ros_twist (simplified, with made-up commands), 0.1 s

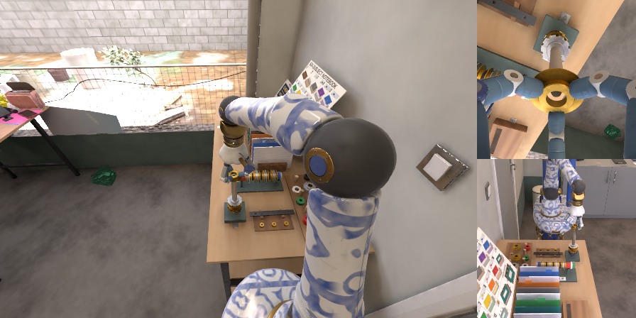R 474 139 240, 0 1 -100, 8 100 1, 30, tips 0 -23 132, 19 11 131, -20 12 131. Base. Camera 23 147 735, 74 -4 -68, -5 -100 0

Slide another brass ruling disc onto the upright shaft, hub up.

twist: {linear: {x: -0.003, y: -0.003, z: -0.021}, angular: {x: 0.00, y: 0.00, z: 0.00}}
gripper: {position: 0.015}
thumb: {thumb_x: 0.000, thumb_y: 0.000, thumb_z: 0.000}
index: {index_x: 0.000, index_y: 0.000, index_z: 0.000}
middle: {middle_x: 0.000, middle_y: 0.000, middle_z: 0.000}
cmd_vel: {linear: {x: 0.000, y: 0.000}, angular: {z: 0.00}}
